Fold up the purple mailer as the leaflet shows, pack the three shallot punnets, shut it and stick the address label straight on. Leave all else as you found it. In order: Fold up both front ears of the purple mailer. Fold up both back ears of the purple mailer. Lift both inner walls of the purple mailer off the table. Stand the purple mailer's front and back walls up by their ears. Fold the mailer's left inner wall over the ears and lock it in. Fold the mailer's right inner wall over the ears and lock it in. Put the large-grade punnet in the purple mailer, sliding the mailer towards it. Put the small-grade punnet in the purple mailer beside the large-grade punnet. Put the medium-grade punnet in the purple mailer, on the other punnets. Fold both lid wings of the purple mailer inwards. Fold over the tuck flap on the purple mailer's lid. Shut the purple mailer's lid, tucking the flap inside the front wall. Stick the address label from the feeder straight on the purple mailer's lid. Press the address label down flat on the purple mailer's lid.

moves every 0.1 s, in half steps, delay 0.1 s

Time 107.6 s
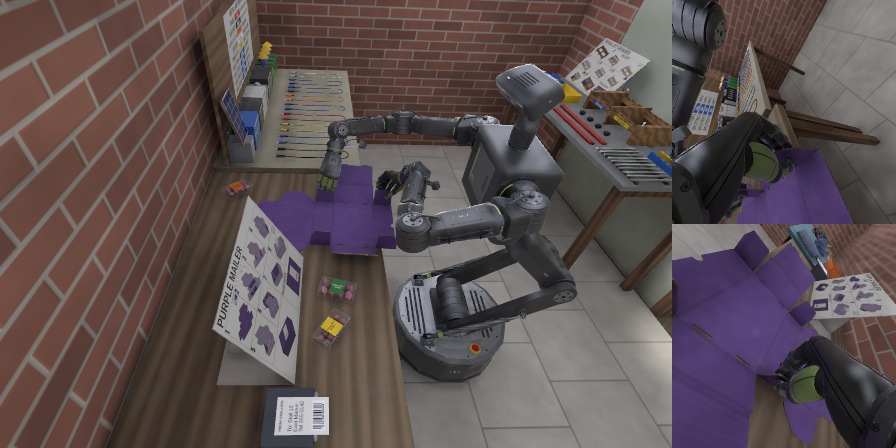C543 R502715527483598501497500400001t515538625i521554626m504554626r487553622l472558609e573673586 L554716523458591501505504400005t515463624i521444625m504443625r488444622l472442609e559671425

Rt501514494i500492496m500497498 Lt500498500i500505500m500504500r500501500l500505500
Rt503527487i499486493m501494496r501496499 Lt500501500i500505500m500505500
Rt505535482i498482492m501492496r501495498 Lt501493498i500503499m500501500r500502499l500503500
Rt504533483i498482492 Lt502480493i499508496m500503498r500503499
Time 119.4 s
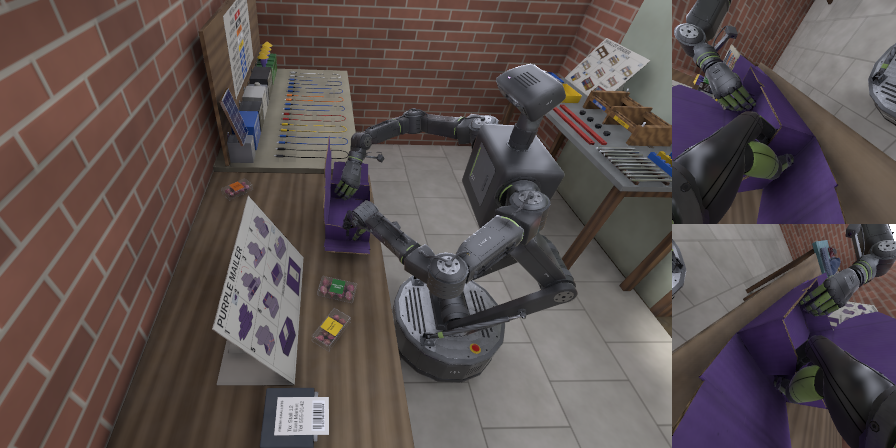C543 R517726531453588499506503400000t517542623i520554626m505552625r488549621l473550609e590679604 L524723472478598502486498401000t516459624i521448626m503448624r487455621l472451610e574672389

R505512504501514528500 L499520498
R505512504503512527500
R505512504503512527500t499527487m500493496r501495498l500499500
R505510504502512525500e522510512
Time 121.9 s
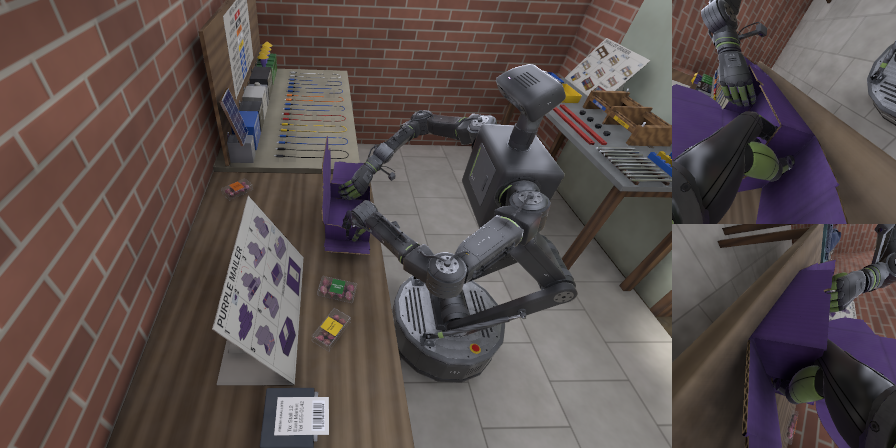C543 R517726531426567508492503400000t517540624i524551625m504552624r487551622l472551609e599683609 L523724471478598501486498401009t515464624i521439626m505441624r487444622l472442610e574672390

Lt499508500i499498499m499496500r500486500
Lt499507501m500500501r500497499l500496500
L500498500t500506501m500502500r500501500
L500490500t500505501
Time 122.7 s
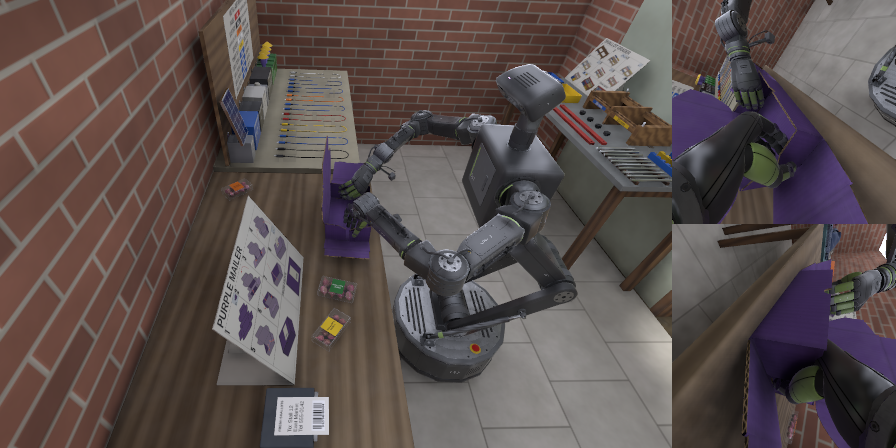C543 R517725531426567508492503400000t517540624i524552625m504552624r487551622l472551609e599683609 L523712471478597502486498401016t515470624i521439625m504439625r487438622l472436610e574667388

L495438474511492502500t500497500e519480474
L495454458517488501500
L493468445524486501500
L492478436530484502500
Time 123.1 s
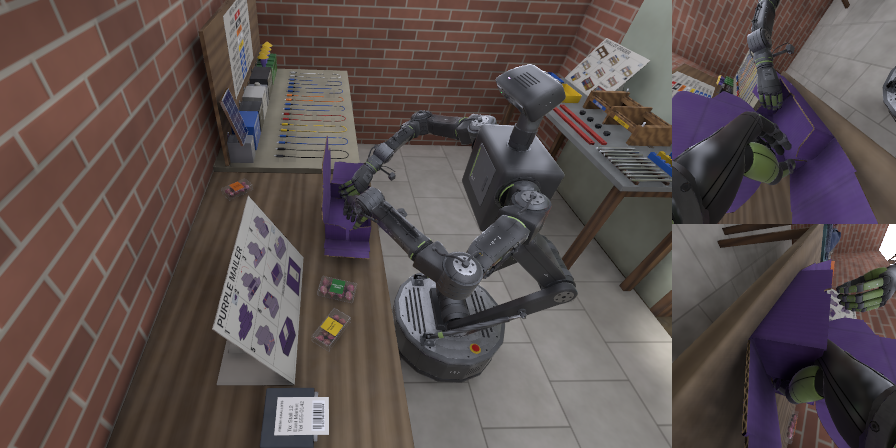C543 R517725531426567508492503400000t517540624i524552625m504552624r487551622l472551609e599683609 L522700462475596512494511401013t515467624i521439625m504439625r487438622l472436610e581665380

L491484430532482501500
L490488425533482500500
L493498419532482498500
L493510412529484498500
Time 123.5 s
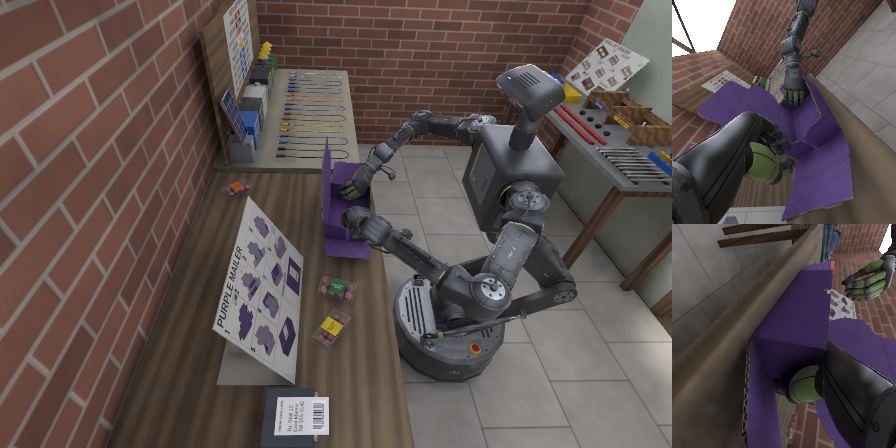C543 R517725531426567508492503400000t517540624i524552625m504552624r487551622l472551609e599683609 L520697443471590534509538408013t515467624i521439625m504439625r487438622l472436610e595670369

L495520403531486497500e557510470
L497530402530488495500
L497554421524492497500
L499570446517498501500
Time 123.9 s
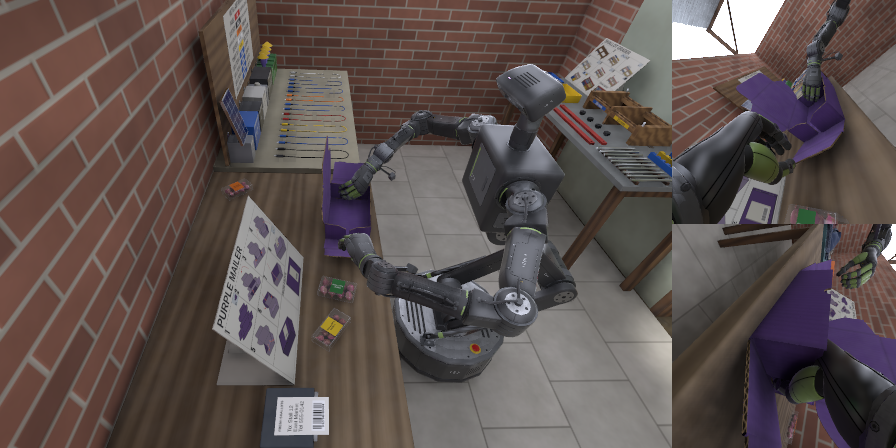C543 R517726531426567508492503400000t517540624i524551625m504552624r487551622l472551609e599683609 L519706424470582549516556418013t515467624i521439625m504439625r487438622l472436610e606674364

L498550475508500502500
hold
L499502503
hold
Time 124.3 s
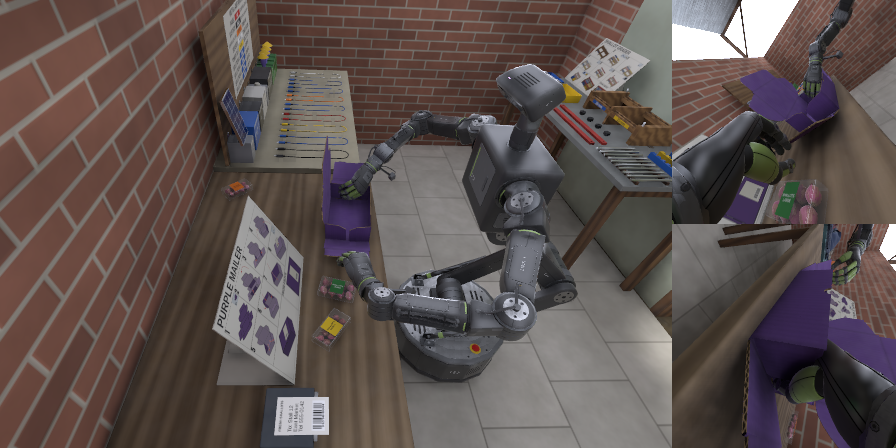C543 R517725531426567508492503400000t517540624i524551625m504552624r487551622l472551609e599683609 L519710422469580551516557420013t515467624i521439625m504439625r487438622l472436610e607676365

L501502502
hold
L500502504
hold
L500502504
hold
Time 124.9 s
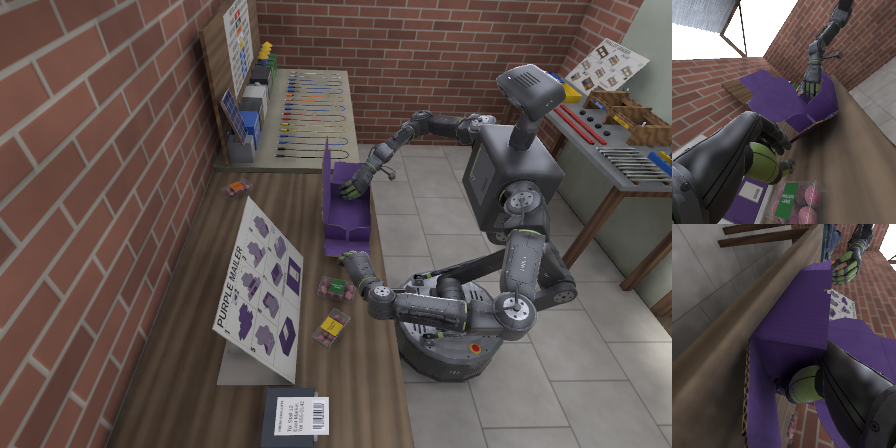C543 R517725531426567508492503400000t517540624i524551625m504552624r487551622l472551609e599683609 L519710423469580551516557420013t515467624i521439625m504439625r487438622l472436610e607676365

hold
hold
L497524509t500495500i500504500m500504500r500505500l500506500e495520508
L496544519e490536514
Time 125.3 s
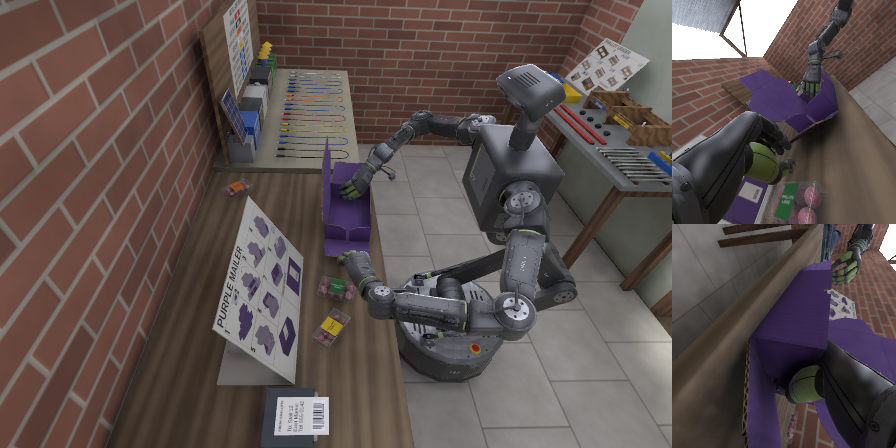C543 R517725531426567508492503400000t517540624i524551625m504552624r487551622l472551609e599683609 L519713424470580551516557420009t515465624i521441625m504441625r487441622l472439610e607678365

L496544524i500504500m500505500r500505500l501507499e493536514
L496534527500500500500t500496500i500504500m500505500r500505500l501506499e494532513
L499522532t500496500i500504500m500505500r500505500
L502512532t500496500i500505500m500505500r500505500
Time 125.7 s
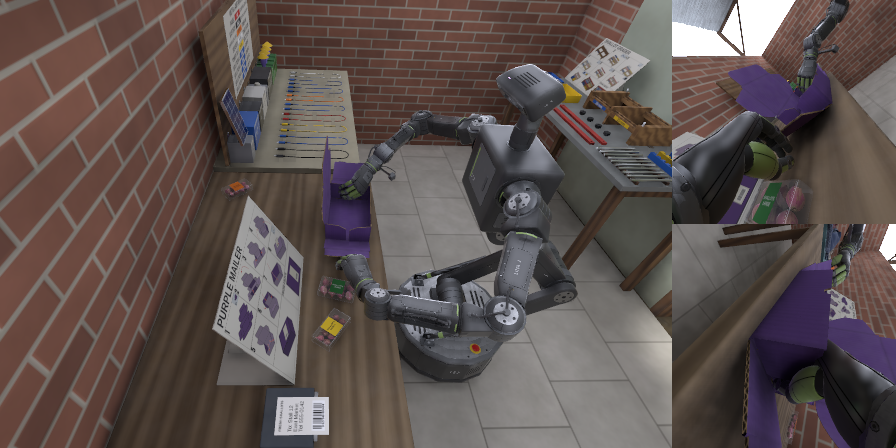C543 R517725531426567508492503400000t517540624i524551625m504552624r487551622l472551609e599683609 L519720430470580551516557420000t515460624i521445625m504447625r487447622l473446609e605685368

L501504521t500496500i500505500
Lt501492497i500504498m500502499
L499502503t502479491i499510495m500505497
Lt501486495i500507497m500503498
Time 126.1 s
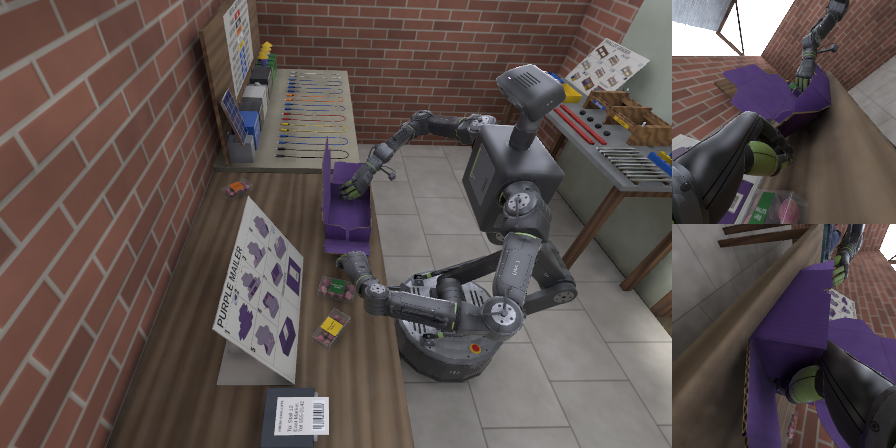C543 R517725531426567508492503400000t517540624i524551625m504552624r487551622l472551609e599683609 L519720432470580551516557420000t515456624i521447625m504450625r487449622l473447609e605686369

Lt500497499i500503499m500501500
Li500502499
L500494507500502500500t500501500i499500500m500498501r500497500l499498501
L501482521500504500500t500511501i500490501m500492500r500492500l498490502
L502472532498506501500t500522501i500481501m500481501r500481501l499481501
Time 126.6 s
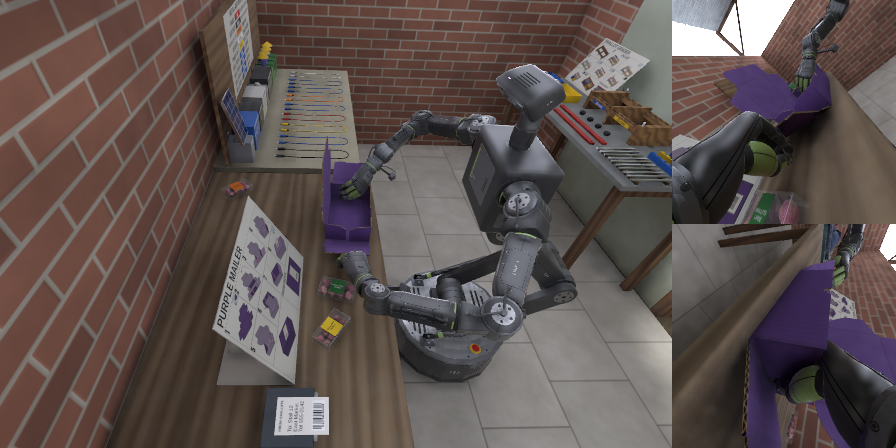C543 R517725531426567508492503400000t517540624i524551625m504552624r487551622l472551609e599683609 L519718433470580552515558420000t515457624i521446626m504449625r487448622l472445609e604685369

L501470535497508499500t500525500i500480500m500479501r500479500l500479500
L500472533497510499500i500485499m500483500r501486500
L500470533498510501500i500493499m500487498r500490499l501491499
L500472533498510501500m500492499
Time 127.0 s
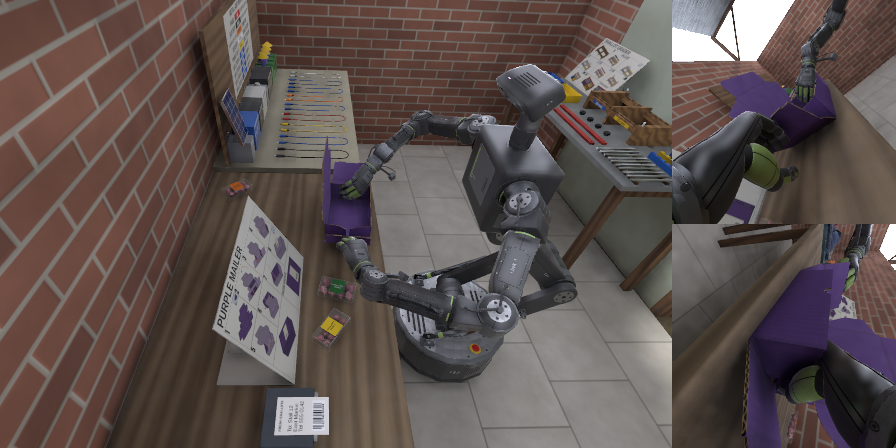C543 R517725531426567508492503400000t517540624i524551625m505552624r487551622l472551609e599683609 L519711440473581553510557418042t515482624i521424625m504427626r488427622l472423610e600684370

L500474533497510499500m500497500
L499474536497512499500r500499500
L499476536498512501500
L499478539498512501500m500501500e472488516
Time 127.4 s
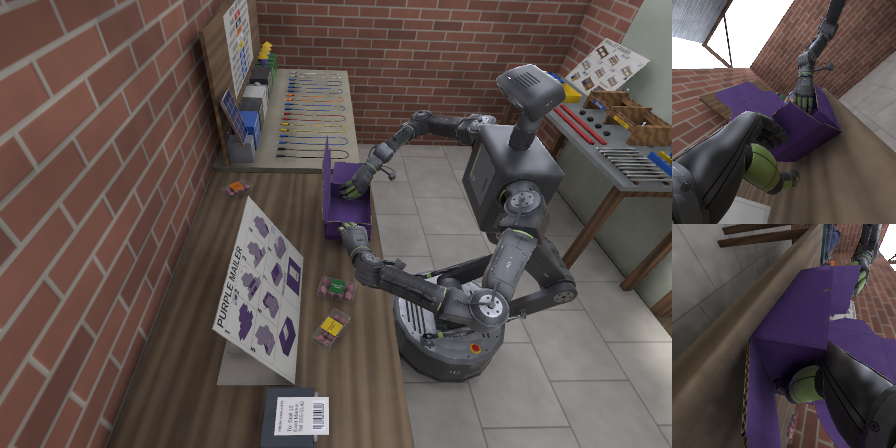C543 R517725531426567508492503400000t518540624i524551625m505552624r488551622l472551609e599683609 L519705448478582553503555417046t515484624i521423625m504422625r487422622l472420609e594683374

L499480539497512499500
L498484542497512499500m500500501
L498488544498512501500
L496492543498512501500
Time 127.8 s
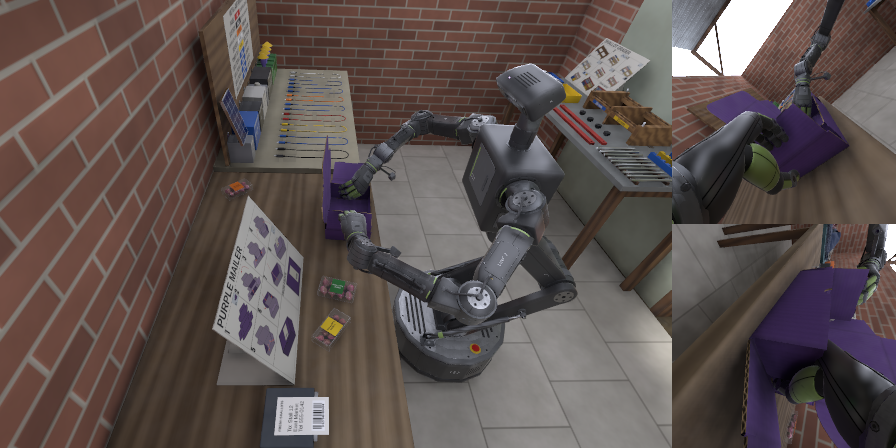C543 R517725531426567508492503400000t518540624i524551625m505552624r488551622l472551609e599683609 L519701458483583554494554416046t515484624i521423625m504424626r487422622l472420609e587682379

L496498543497512499500m500499500
L498508544497510499500
L499518543498506501500
L500530538500504500500
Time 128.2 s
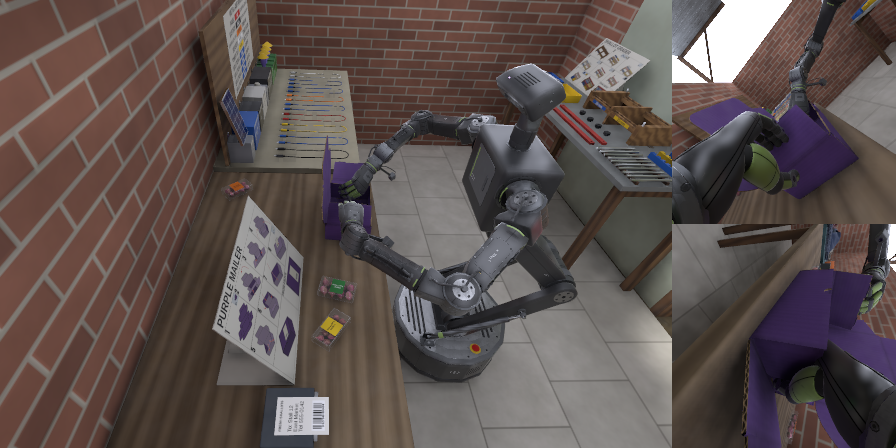C543 R517726531426567508492503400000t518540624i524551625m505552624r488551622l472551609e599683609 L518702467487583554488552416046t515484624i521424625m504423626r487422622l472420609e581683385

L502540529500502500500i500498500
L500536519i500498501e498512508
L501522509e498500501
hold
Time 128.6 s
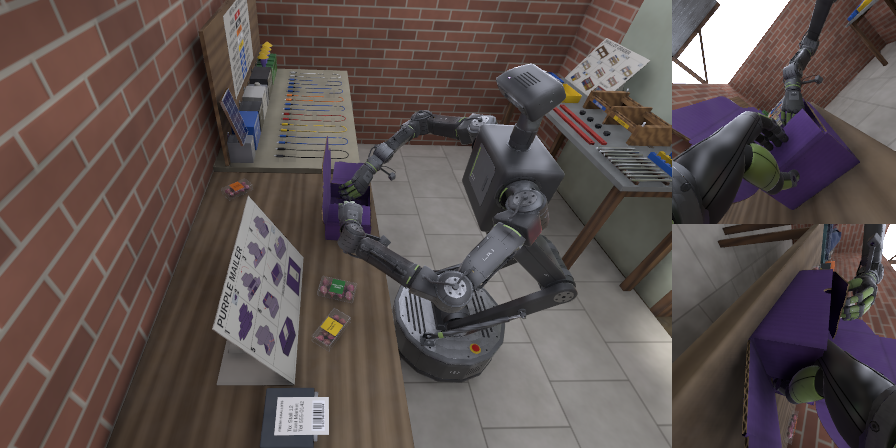C543 R517726531426567508492503400000t518540624i524551625m505552624r488551622l472551609e599683609 L518708472488583554487553416047t515484624i521422626m504423626r487422622l472420609e580685387

hold
hold
L499512503493498500500t500495501i500506500m500506500r500505500l500504500
L499520506487498501500
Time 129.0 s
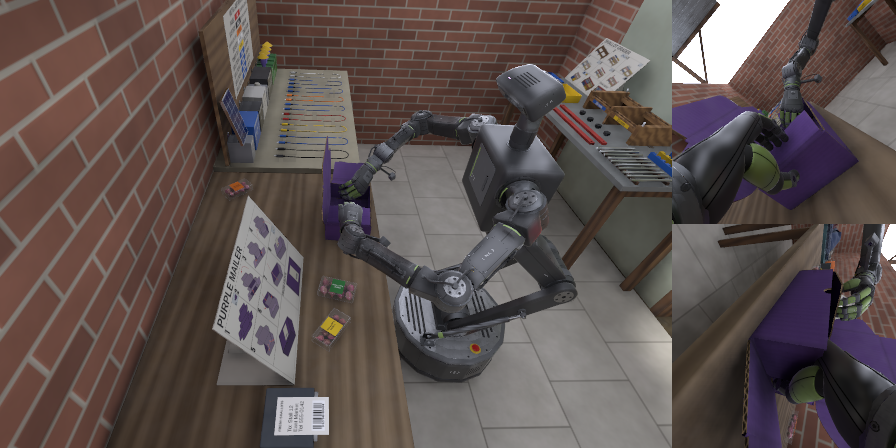C543 R517726531426567508492503400000t518540624i524551625m505552624r488551622l472551609e599683609 L518708472488584553487551415045t515483624i521422626m504424626r487423622l472421609e580685387

L489524509481498507500t500495500i500507499r500505500l500504500
L479528511475498513500i500503499m500501499r500505500l500506500
L477532508471498518500t501494498i500503499m500501499r500504500
L480534506468496521500
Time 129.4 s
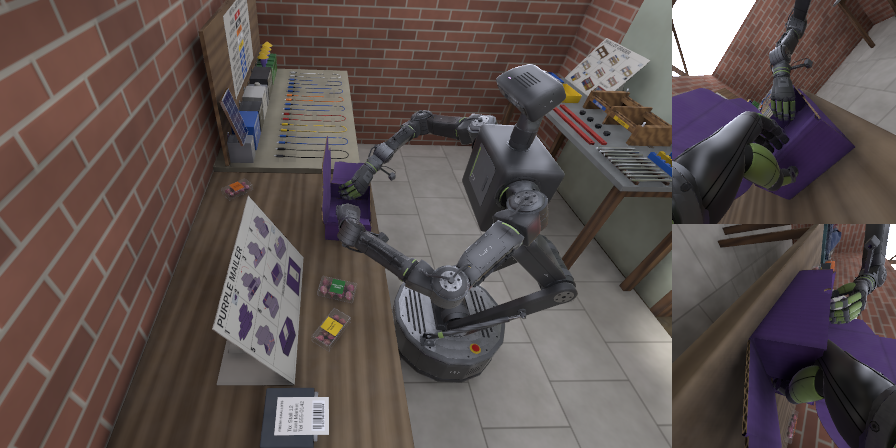C543 R517726531426567508492503400000t518540624i524551625m505552624r488551622l472551609e599683609 L515714473480591537485535407035t515477624i521426625m504428625r487430622l472428609e577682389

L487532506468494521500t500495499i500505500m500502500r500503500l501503500
L491530508469494522500
L495528508473492524500t500497500i500505499m500502500
L497526507476490525500t500495500i500506499m500503500r500502500l500502500
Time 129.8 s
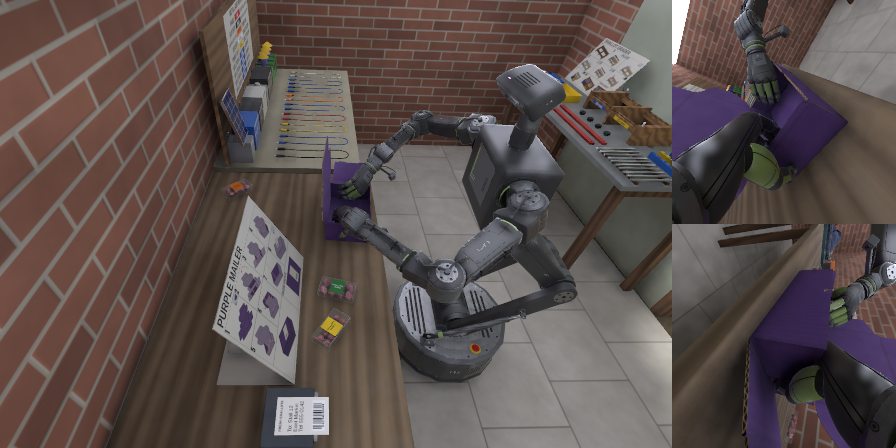C543 R517726531426567508492503400000t518540624i524551625m505552624r488551622l472551609e599683609 L512721474461591512487507401028t515474623i521430625m504430625r487433622l473431609e575678390

L498520504481490526500t500493499e500482493
L501514502488492526500t500495499m500502500r500502500l500502500e503488491
L503510501496496517500t500497500i500503500r500502500l500502500e505496492
L501508502499500506500t500499500i500502500
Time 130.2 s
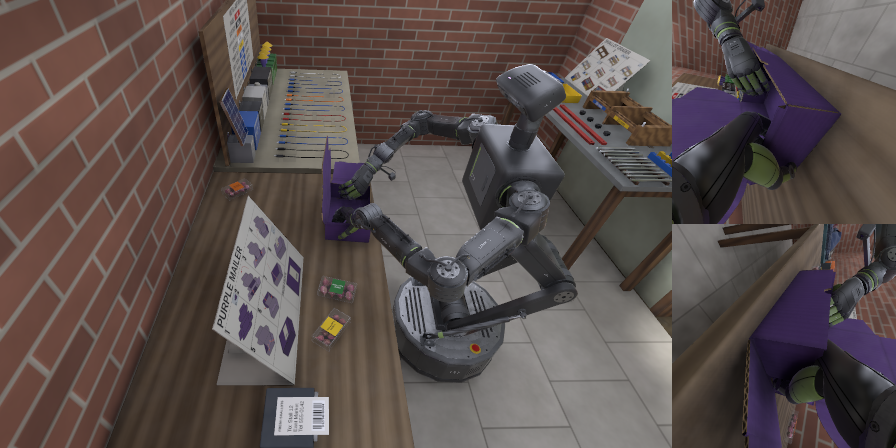C543 R517726531426567508492503400000t518540624i524551625m505552624r488551622l472551609e599684609 L511722474447585503491498400026t515473624i521431625m504433625r487435622l473433609e576675388

L498508501t501500500m500499500
Li500501500
L499506498500500500500
L498506497502500511500t500493499i500504500m500501500
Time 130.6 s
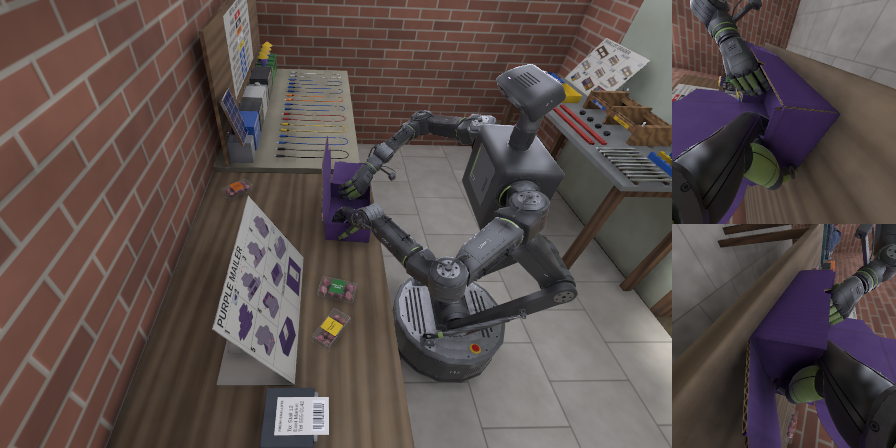C543 R517726531426567508492503400000t518540624i524551625m505552624r488551622l472551609e599684609 L511722474447585503491498400029t515474624i521430625m504432625r487436622l473434609e575675388

L497508495507500522500t501488497i500507498m500503499
L497508495508500523500i500508498
L494508494506502520500t501489497i500509498m500503499r500501500l500501500
L494506494501502513500t501490498m500503500
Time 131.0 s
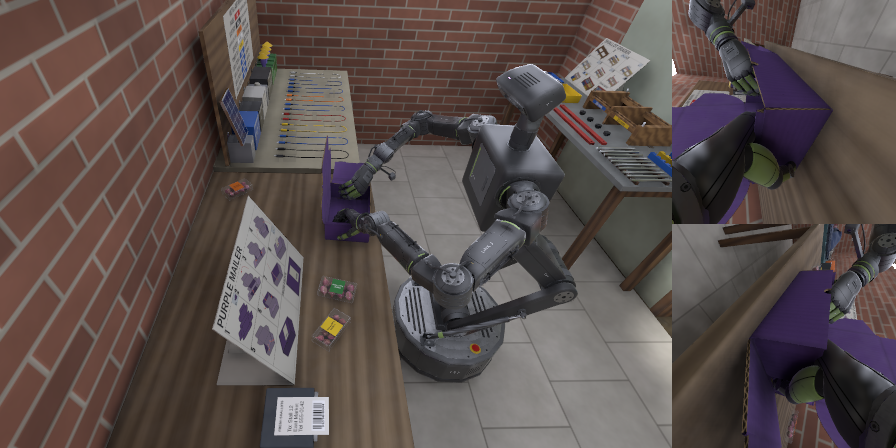C543 R517726531426567508492503400000t518540624i524551625m505552624r488551622l472551609e599684609 L510723473434575507490501400023t515470623i521431625m504434624r487436622l472434609e579678385

L496508493i499509498
L495514492i499510498l500501500
L495518492m500503499r500501500
L495522492
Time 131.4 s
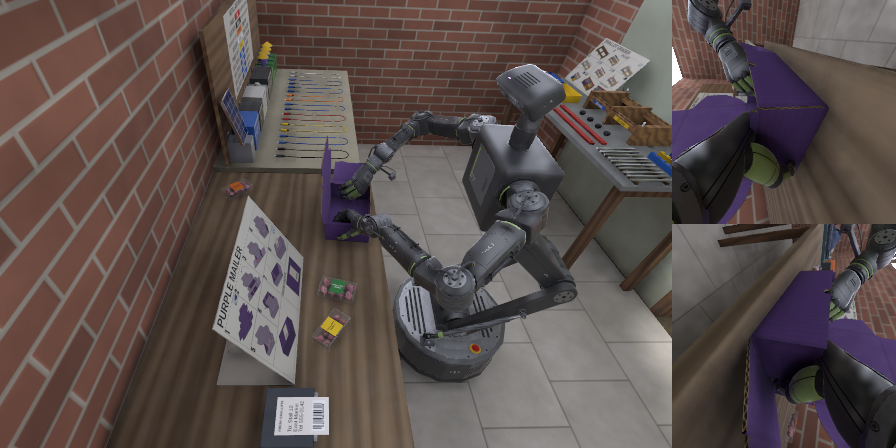C543 R517725531426567508492503400000t518540624i524551625m505552624r488551622l472551609e599684609 L510723473433574507490500400021t515470623i521432625m504435625r487437622l472436609e580678384

L495526492
L495528492501500502500
L496532491t501490498r500501500l500501500
hold
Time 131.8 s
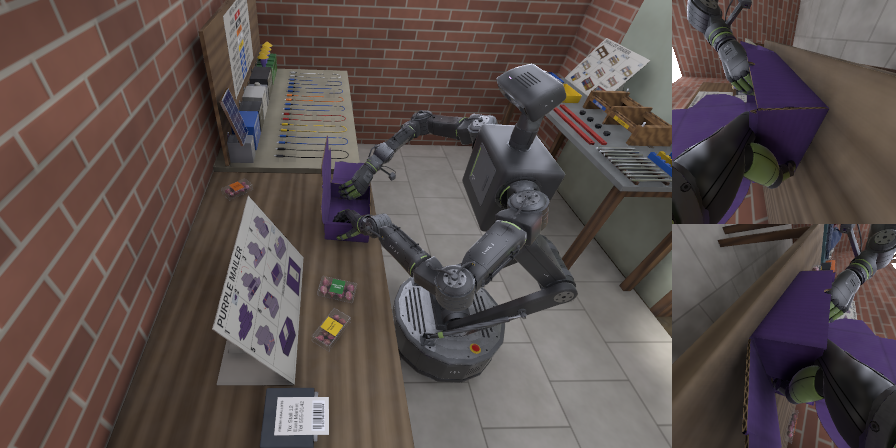C543 R517725531426567508492503400000t518540624i524551625m505552624r488551622l472551609e599684609 L510723473433574507491501400020t515470623i521433625m504436624r487438622l472436609e580679385

hold
L495530492t502486496i500509498m500503499
L495528492t503476491i500515496m500506498
Lt504471488i499517495m501507498
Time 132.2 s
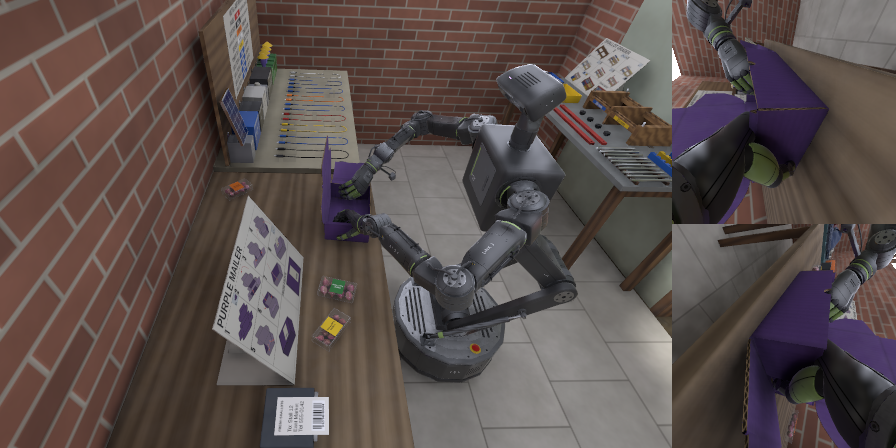C543 R517725531426567508492503400000t518540624i524551625m505552624r488551622l472551609e599684609 L510723473434575506492500400017t514468623i521435625m504438624r487439621l472437609e580679385

Lt504470487i499518494m501508498r500501500l500501500
Lt505470487i499517494r500502500l500502500
L496526493
hold
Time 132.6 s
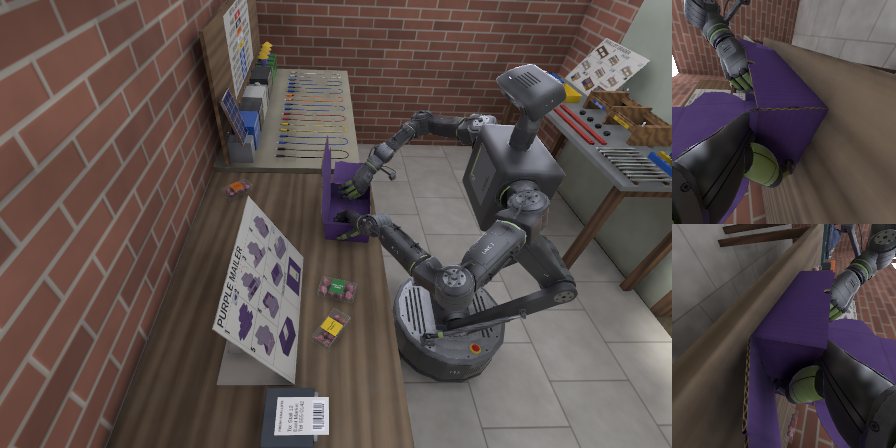C543 R517725531426567509492503400000t518540624i524551625m505552624r488551622l472551609e599684609 L510723473434575504493499400013t514467623i521438624m505439624r487441621l472438609e580679385

hold
L497518492506508506500
L497512492509512503500
L499506491514516503500
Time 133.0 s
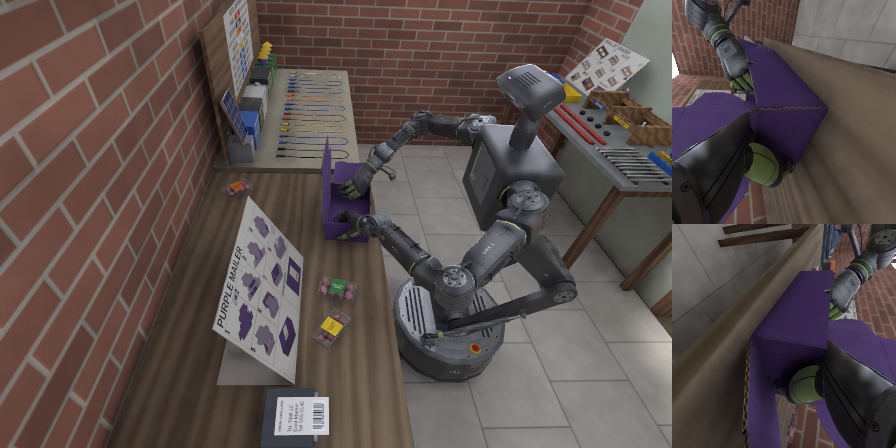C543 R517725531427567508492503400000t518540624i524551625m505552624r488551622l472551609e599684609 L510723473435575508490502401013t515467623i521438624m505439624r487441621l472438609e580678384

L499502491519520504500
L499502491
L500506493t501471487
L501516497500502507500t501469486i499517494m500508497r500503500l500503500
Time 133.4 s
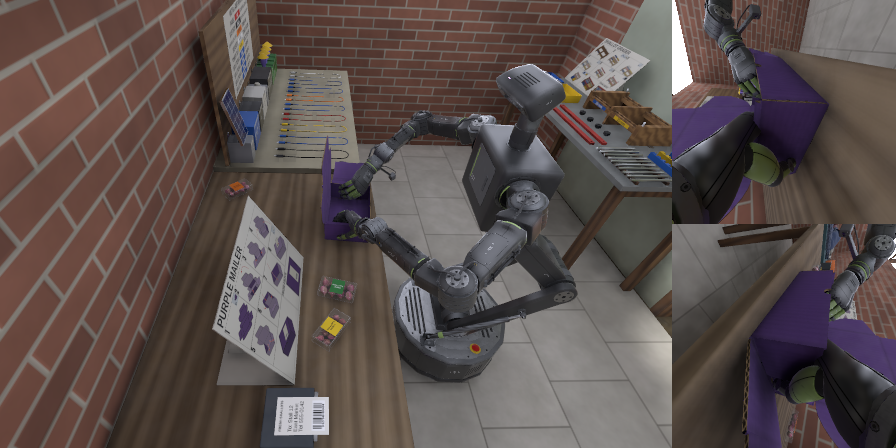C543 R517725531427567508492503400000t518540624i524551625m505552624r488551622l472551609e599684609 L510722472435575514486507401012t517466623i521438624m505440624r487441622l472439609e581677383

L501522497494496506500e498498501
L500530500494496506500t500470486i499517494m500508497e498502504
L498534501494498506500r501505498e500512504
L500534500497500507500t503472487e502516503
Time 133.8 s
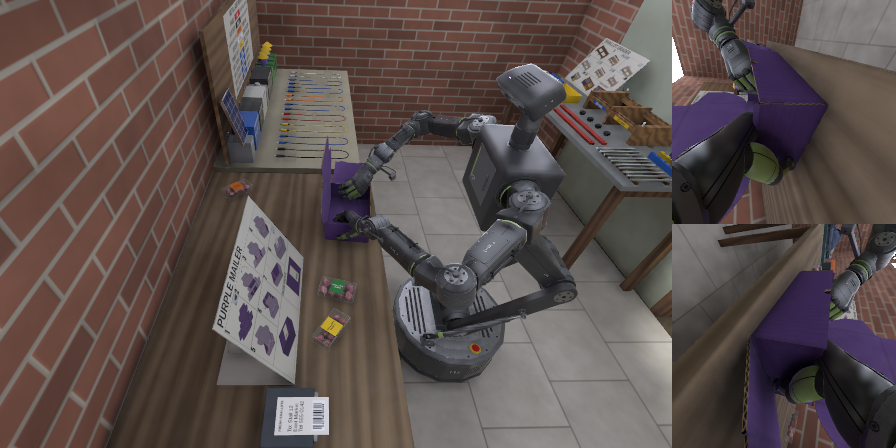C543 R517726531426567509492504400000t518540624i524551625m505552624r488551622l473550609e599683609 L510723472435575506492501400004t515463622i521444623m505444623r488444621l472441609e579676384

hold
hold
hold
L498534501
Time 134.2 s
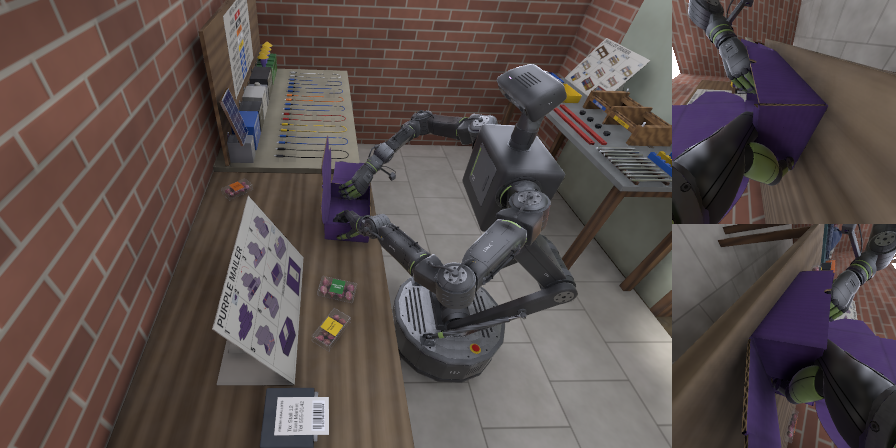C543 R517725531426567509492504400000t518540624i524551625m505552624r488551622l473550609e599684609 L510723472435576506492501400004t515463623i520445623m505444623r488444621l472441609e579675384

hold
L498536501
hold
hold
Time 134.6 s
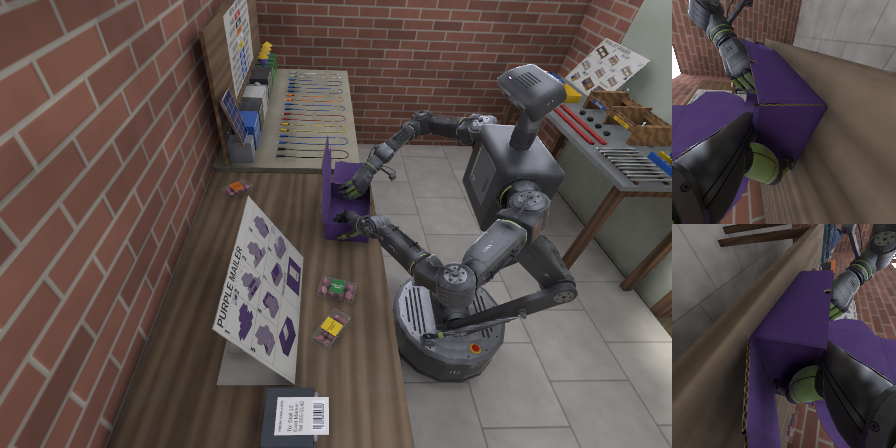C543 R517725531426567509492504400000t518540624i524551625m505552624r488551622l473550609e599684609 L510723472435576506492501400004t515463623i520445623m505444623r488444621l472441609e579675384

L498536501
hold
hold
hold
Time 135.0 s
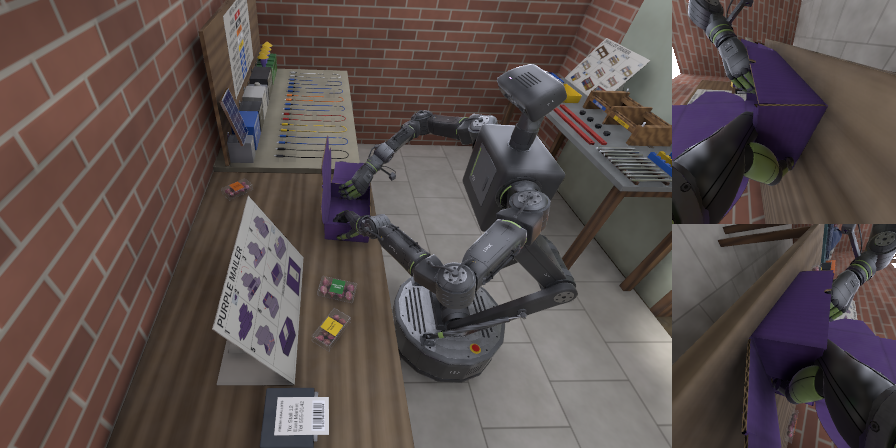C543 R517725531426567509492504400000t518540624i524551625m505552624r488551622l473550609e599684609 L510723472435575506492501400004t515463623i520445623m505444623r488444621l472441609e579676384

L498536501
hold
hold
hold
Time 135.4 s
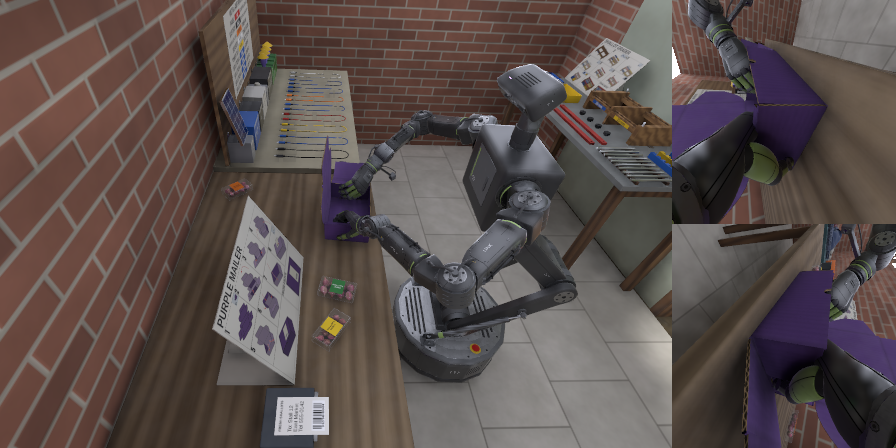C543 R517725531426567509492504400000t518540624i524551625m505552624r488551622l473550609e599684609 L510723472435575506492501400004t515463623i520445623m505444623r488444621l472441609e579676384

hold
hold
L495530503500506507500t503482493i500506497m500502499r500502499
L493524504503508508500t500497499i500501500m500501500r500501500
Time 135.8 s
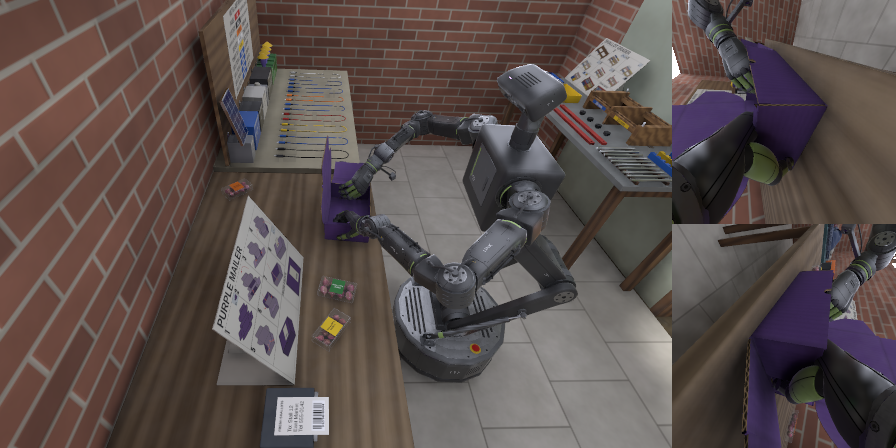C543 R517725531426567509492504400000t518540624i524551625m505552624r488551622l473550609e599684609 L510723472435576507490501400005t515464623i521445623m505444623r488445621l472441609e579675384

L493514507t500502500i500498500m500498500r500498500l500498500
L494506506t500503499i500496500m500495500r500495500l500496500
L494498506502504506500t500507500i500490501m500491501r500487500l501492500
L495492508t499509501i500489502m500489502r500487501l500488500
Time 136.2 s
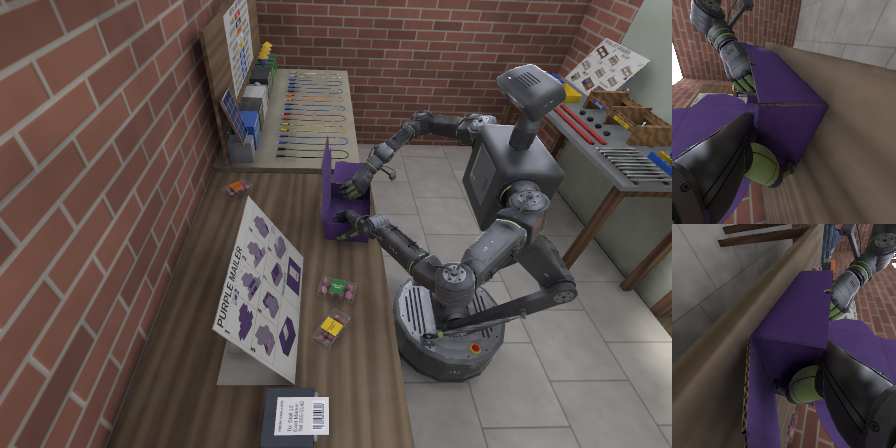C543 R517726531427567509492503400000t518539624i524551625m505552624r488551622l473550609e599684609 L510723473434575509488502401016t515471623i521440623m505439623r488439621l472437609e579675385

Lt499509501i500491502m500491502r500490501l501491500
Lt500507501i500494501m500494501l500493500
Lt500501500i500495500l500497500
Li501496500
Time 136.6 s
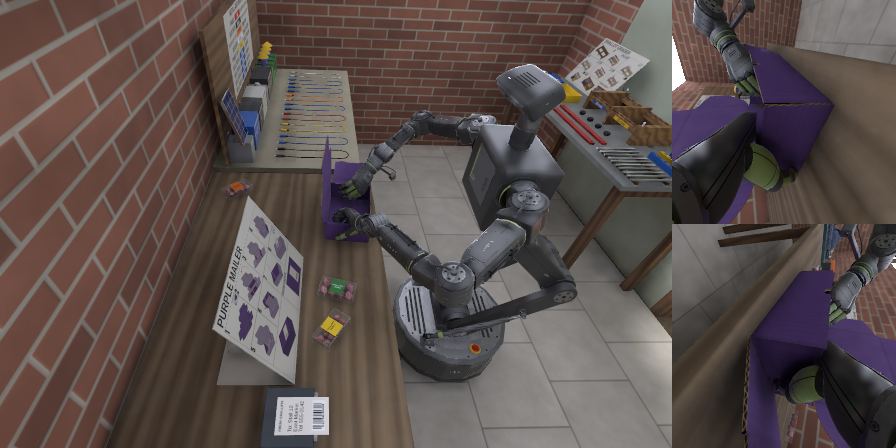C543 R517726531427567508492503400000t518539624i524551625m505552624r488551622l473550609e599684609 L509721474433574510488502401035t515479624i521428625m504430625r488429622l473427609e579675385

hold
hold
Li500501500
L497502499
Li500503500
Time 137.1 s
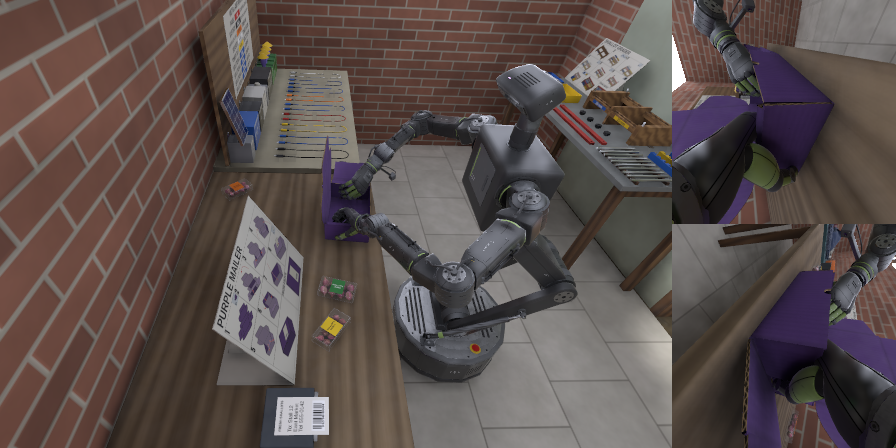C543 R517726531427567508492503400000t518539624i524551625m505552624r488551622l473550609e599684609 L509721474433573510488502401035t515478624i521426625m504430625r488429622l473427609e579675385

hold
Li500503500
Li499503500
R500520504501500502500
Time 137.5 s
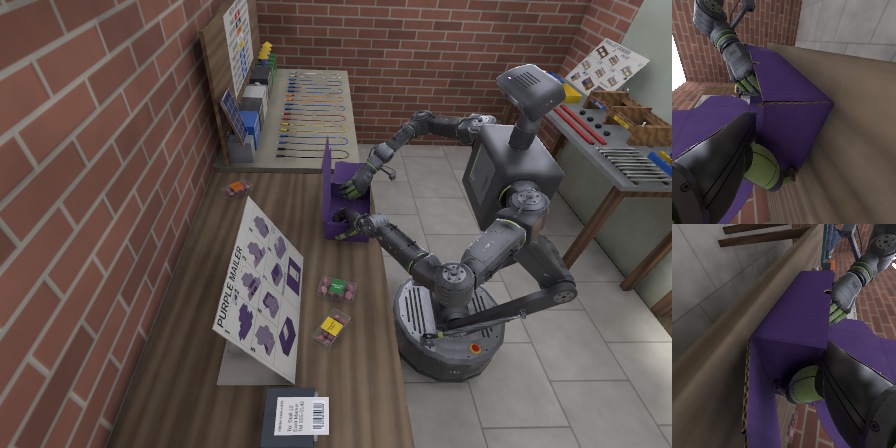C543 R517726531426567508492503400000t518539624i524551625m505552624r488551622l473550609e599684609 L509721474433573510488502401034t515478624i521428626m504430625r488429622l473427609e579675385

R500514504501500497500 Li499503500
R501508502500500496500 Li500503500
R501508502501500497500
hold
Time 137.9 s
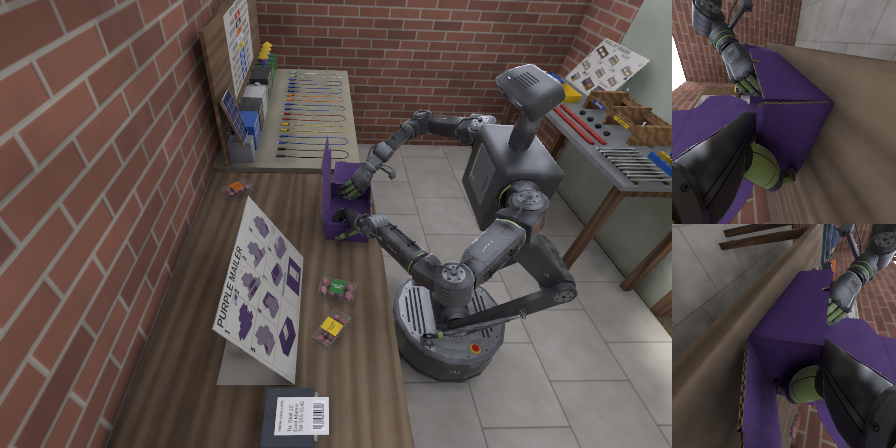C543 R517725531429570509491504400000t518540624i525551625m505552624r488550622l473550609e598683609 L509721474433574510488502401033t515478624i521429626m504430625r488429622l473427609e579675385

hold
R501512502
R501514502
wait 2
R502514503500500500500
R502514503499500503500 Li500501499
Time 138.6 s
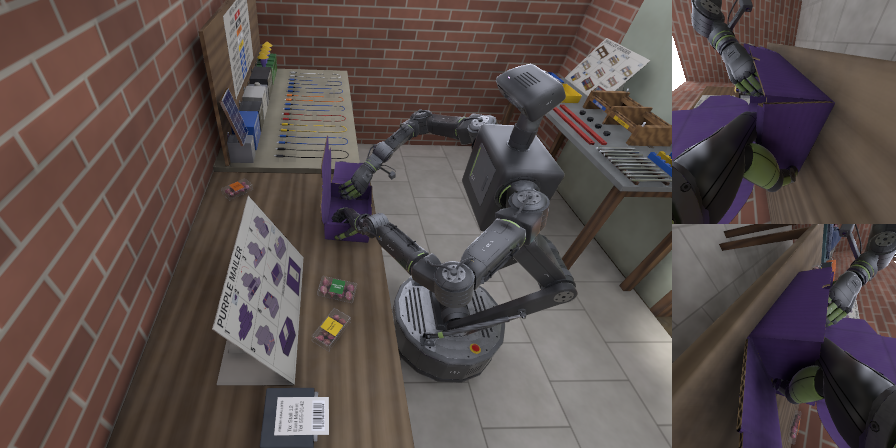C543 R517725531428569508492504400000t518540624i525551625m505552624r488550622l473550609e598683609 L509721474433573510488502401033t515478624i521430626m504430625r488429622l473427609e579675385

hold
hold
hold
L501504497501502502500t500495500i501500500m500505500r500506500l500505500
L499506498503502501500t500489500i500499500m500511500r500512500l500511500
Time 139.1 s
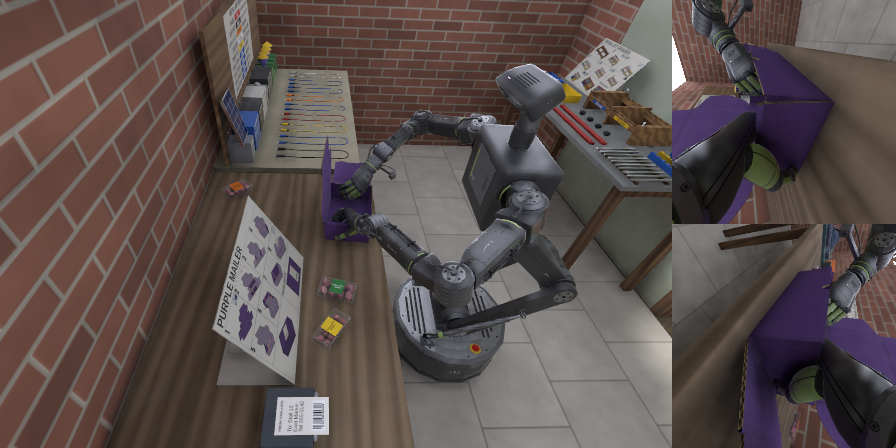C543 R517725531428569508492503400000t518540624i525551625m505552624r488551622l473550609e599683609 L509722474432573510487502401032t515477624i521429625m504431625r488430622l473428609e579675384

L500508496t500489500m500511500r500512500l500511500
L501508494m500501500r500506500l500506500
L501510494t501497499i500503500m500499499r500497500l500499500
L498514494t502492497i500506499m500501498
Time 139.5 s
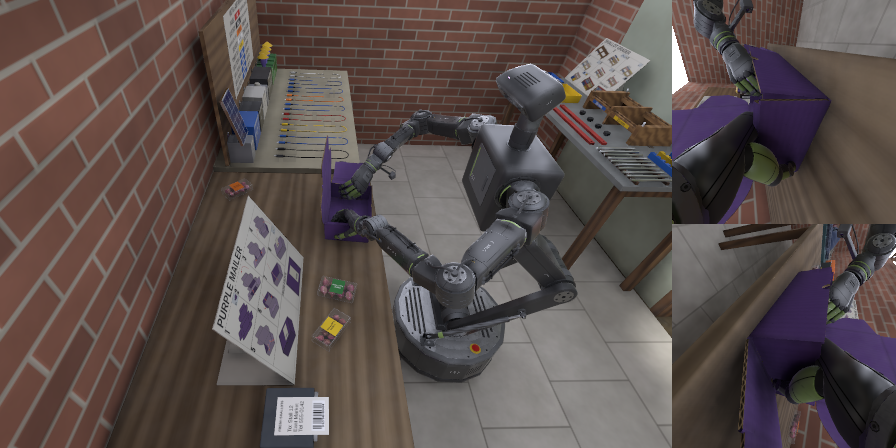C543 R517725531428569508492503400000t518540624i525551625m505552624r488551622l473550609e599683609 L509722473433573511487503401022t514470624i521429625m504435626r488440622l472437610e579675384

L500516496t503487495i500509498m500505497r500498499
L500518496m500505498
Lt502487496i500506499m500506499r500502499l500502500
L502518496
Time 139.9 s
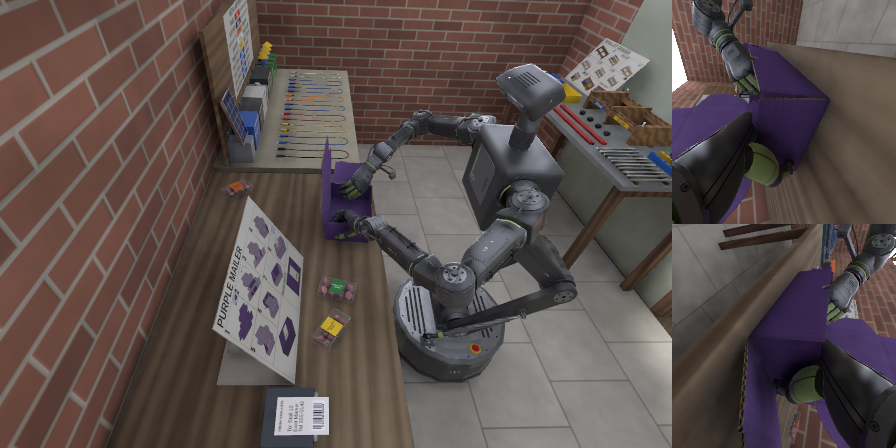C543 R517725531428569508492503400000t518540624i525551625m505552624r488551622l473550609e598683609 L508722473433574510488503401016t514467623i521435624m504438624r488438621l472435610e579675384

L502520496t503487496r500501500
Lt503486496m500504499l500502500
L501522497
L501526497i500502500
